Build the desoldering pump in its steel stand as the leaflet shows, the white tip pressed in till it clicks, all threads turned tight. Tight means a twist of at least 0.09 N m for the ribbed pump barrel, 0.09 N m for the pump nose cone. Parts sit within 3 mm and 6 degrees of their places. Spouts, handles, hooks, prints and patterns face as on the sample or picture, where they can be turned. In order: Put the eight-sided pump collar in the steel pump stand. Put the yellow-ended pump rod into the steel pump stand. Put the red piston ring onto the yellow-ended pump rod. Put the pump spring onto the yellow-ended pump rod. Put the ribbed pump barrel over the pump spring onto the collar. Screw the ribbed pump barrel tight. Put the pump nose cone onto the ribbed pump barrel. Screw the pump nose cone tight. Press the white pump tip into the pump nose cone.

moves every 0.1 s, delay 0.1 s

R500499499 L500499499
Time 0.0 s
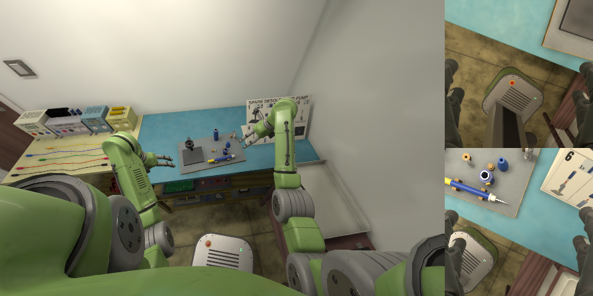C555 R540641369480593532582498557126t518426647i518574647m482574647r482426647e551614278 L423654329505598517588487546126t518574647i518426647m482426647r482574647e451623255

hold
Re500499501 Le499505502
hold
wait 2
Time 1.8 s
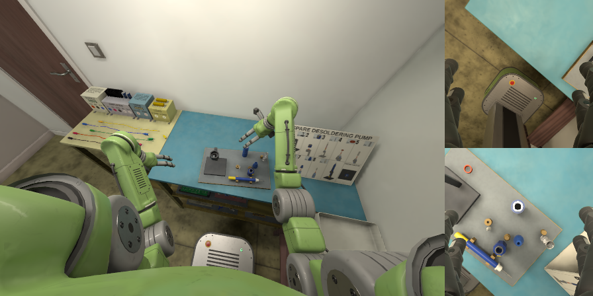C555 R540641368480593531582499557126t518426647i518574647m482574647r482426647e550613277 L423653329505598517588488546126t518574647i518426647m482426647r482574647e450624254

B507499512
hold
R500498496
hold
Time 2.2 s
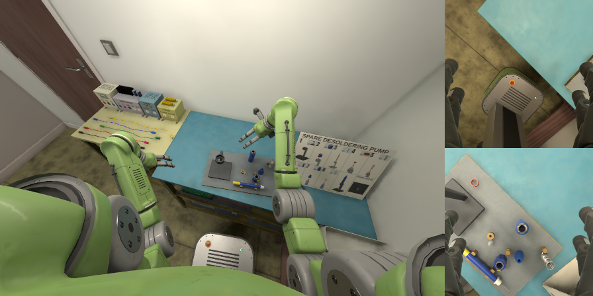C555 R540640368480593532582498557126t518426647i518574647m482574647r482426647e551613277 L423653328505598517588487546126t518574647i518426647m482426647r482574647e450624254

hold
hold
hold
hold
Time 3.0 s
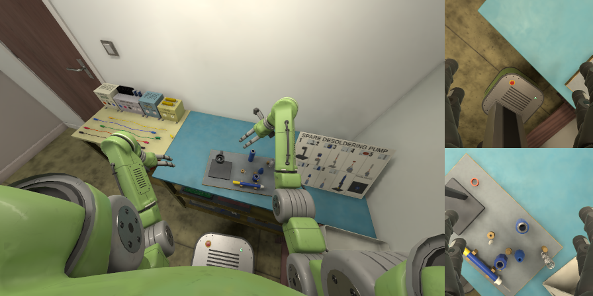C555 R540641369480593532582498557126t518426647i518574647m482574647r482426647e551613278 L423653329505598517588487546126t518574647i518426647m482426647r482574647e450624255

R501506494501505499500t500512500i500488500m500488500r500512500
R502506493501506499500t500511500i500489500m500489500r500511500
R502508490501508499500t500508499i500489499m500489499r500511499
R502511488501509500500t500506500i500489500m500489500r500511500
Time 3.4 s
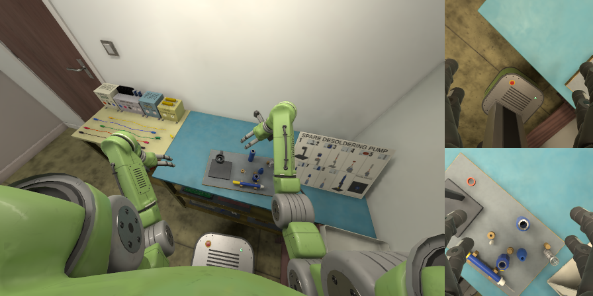C555 R541643366483593534586497551109t518438647i518562647m482562647r482438647e550615274 L423653329505598517588487546126t518574647i518426647m482426647r482574647e450624255

R503512488501510500500t500505500i500489500m500489500r500511500
R503512488501510499500t500506500i500488500m500488500r500512500
R502512488501510499500t500507500i500489500m500489500r500511500
R502512488501510500500t500508500i500489500m500489500r500511500
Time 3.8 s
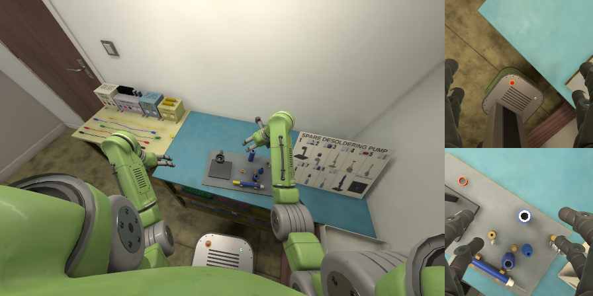C555 R542648362489592537592496538089t518445647i518549647m482549647r482451647e550620267 L423653329505598517588487546126t518574647i518426647m482426647r482574647e450624255

R502512489502510500500t500509500i500488500m500488500r500512500
R503512489502510499500t500509500i500490500m500490500r500510500
R503512488502510500500t500509500i500495500m500495500r500505500
R502512488502509500500t500509500i500496500m500496500r500504500
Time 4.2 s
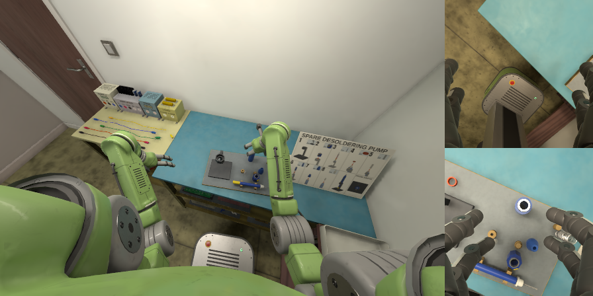C555 R543654358495591541597495523065t518455647i518536647m482536647r482464647e549624260 L423653329505598517588487546126t518574647i518426647m482426647r482574647e450624255

R502512488502509500500t500501500
R502512488503510500500t500509498i500483496m500483496r500517496
R502512488503510500500t500502500i500499500m500499500r500501500
R503512488503509500500t500505500
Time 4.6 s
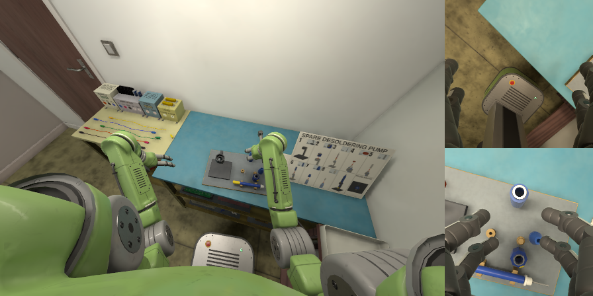C555 R544659353502590544599494508052t518462646i518530646m482530646r482470646e549627252 L423653329505598517588487546126t518574647i518426647m482426647r482574647e450624255

R503512488503509500500
R502512488503510501500
R502512488503510501500
R503512488504509500500
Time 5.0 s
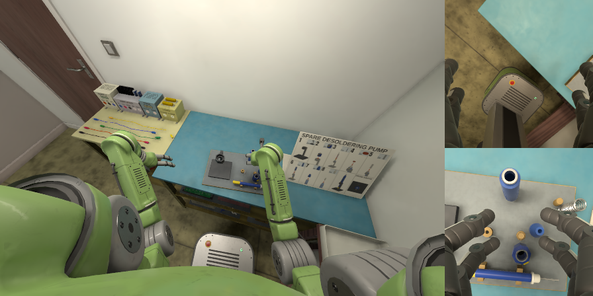C555 R545665348508588547600495493049t518467646i518532647m482532647r482468647e549629244 L423653330505598517588487546126t518574647i518426647m482426647r482574647e450624256

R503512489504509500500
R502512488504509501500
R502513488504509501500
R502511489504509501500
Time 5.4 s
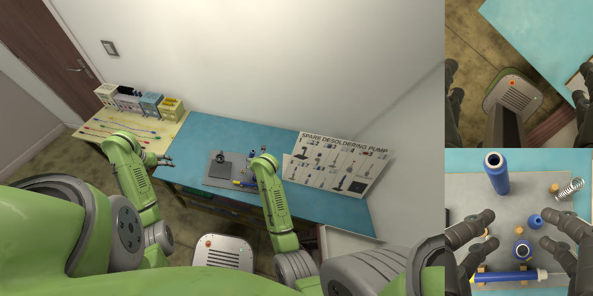C555 R546670343514585550598496479049t518467646i518532647m482532647r482468647e550631237 L423653330505598517588487546126t518574647i518426647m482426647r482574647e450624256

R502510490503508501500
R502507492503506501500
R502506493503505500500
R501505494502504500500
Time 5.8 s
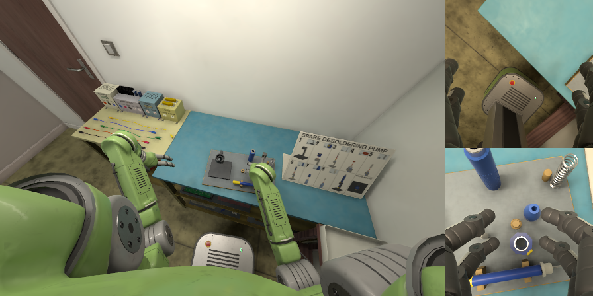C555 R547675340519583553595499468049t518467646i518532647m482532647r482468647e551632232 L423653330505598517588487546126t518574647i518426647m482426647r482574647e450624256

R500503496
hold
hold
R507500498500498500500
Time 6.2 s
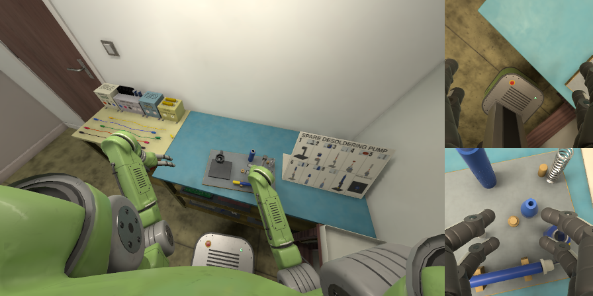C555 R548676338521582554593500464049t518467646i518532647m482532647r482468647e551632230 L423653330505598517588487546126t518574647i518426647m482426647r482574647e450624256

R514500496500495500500
R524499493500492500500
R531498491501489500500
R528499492501491500500
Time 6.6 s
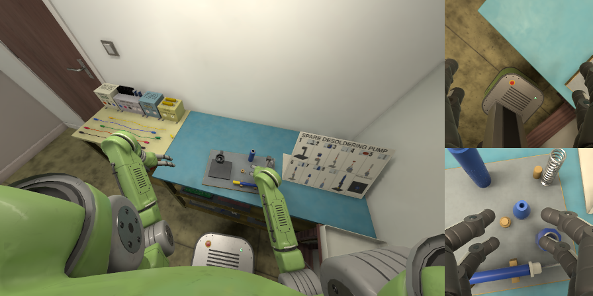C555 R553676337517582555596500471049t518467646i518532647m482532647r482468647e551632226 L423653330505598517588487546126t518574647i518426647m482426647r482574647e450624256

R519500494500494500500
R509500497
hold
hold
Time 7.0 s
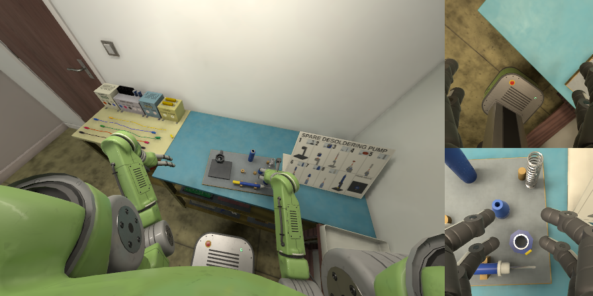C555 R562676335511582556598500481049t518467646i518532647m482532647r482468647e549632223 L423653330505598517588487546126t518574647i518426647m482426647r482574647e450624256

R501505499
R503512499501501500500
R502517499501502500500
R501519499500501500500t500502500i500497500m500497500r500503500
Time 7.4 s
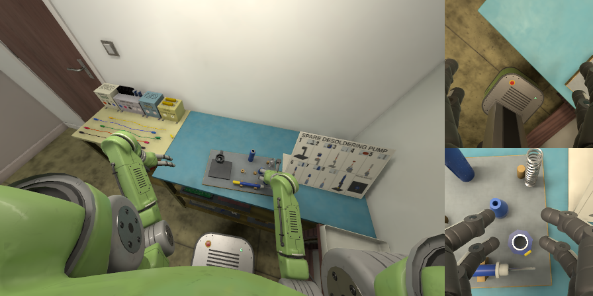C555 R562679335511582557598500480049t518467646i518532647m482532647r482468647e549632222 L423653330505598517588487546126t518574647i518426647m482426647r482574647e450624256

R500517500t500508500i500495500m500495500r500505500
R500514499t500510500i500495500m500495500r500505500
R500507499t500505500i500495500m500495500r500505500
Rt500504500i500495500m500495500r500505500
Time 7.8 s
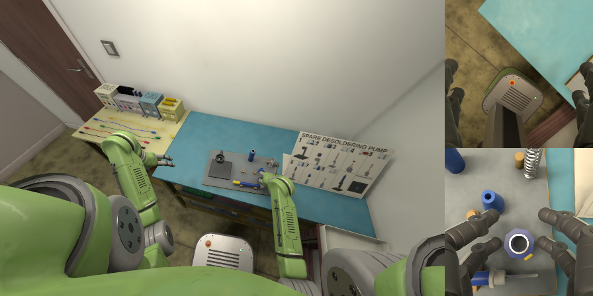C555 R562686335512582556598500479039t518474646i518528647m482528647r482472647e549633222 L423653330505598517588487546126t518574647i518426647m482426647r482574647e450624256

Rt500504499i500493498m500493498r500507498
Rt500502500i500498500m500498500r500502500
Rt500503499i500494498m500493498r500507498
Rt500509497i500486496m500484495r500516495
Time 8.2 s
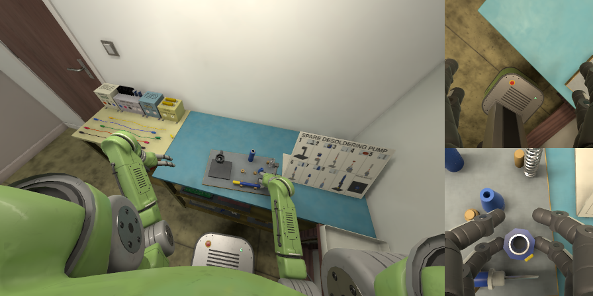C555 R562687335512582556598500479028t518478646i518522646m482524646r482476646e549634223 L423653330505598517588487546126t518574647i518426647m482426647r482574647e450624256

Rt500499501i500500501m500498500r500502500
hold
Rt500494502
Ri500504501m500497500r500502500
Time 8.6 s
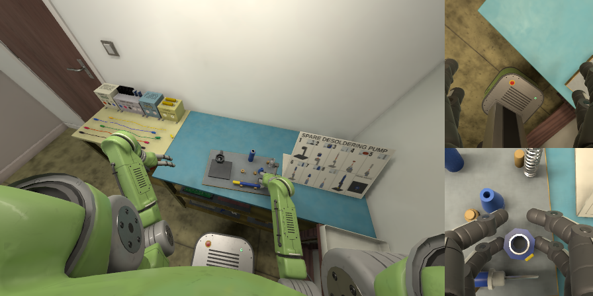C555 R562687335512582556598500479023t518480646i518519646m482524647r482476647e549634222 L423653330505598517588487546126t518574647i518426647m482426647r482574647e450624256

Ri500502500r500503500
hold
Rm500496499r500504499
hold
Rr500504499
Rr500504499
R500496499m500495499r500505499
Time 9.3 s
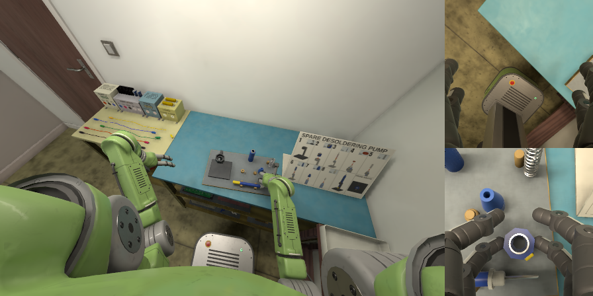C555 R562687335512582556598500479029t518477647i518523647m482524647r482476647e549634222 L423653330505598517588487546126t518574647i518426647m482426647r482574647e450624256

R500491499
R500486499499495496500
R499485500497485488500m500495498
R497484500496477482500m500494498r500506498
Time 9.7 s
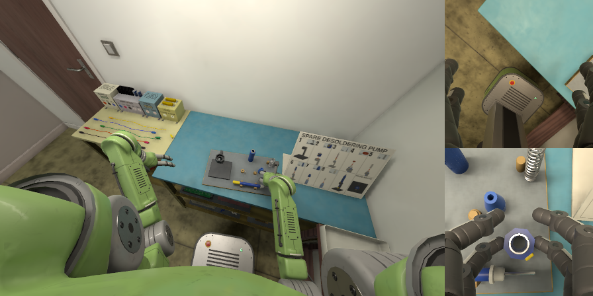C555 R562683335512582556599495485029t518477647i518523647m482524647r482476647e549633222 L423653330505598517588487546126t518574647i518426647m482426647r482574647e450624256

R495483501495472479500
R492482501494470478500
R490482502493470478500e503501508
R490484502493470478500m500494498r500506498e502502509
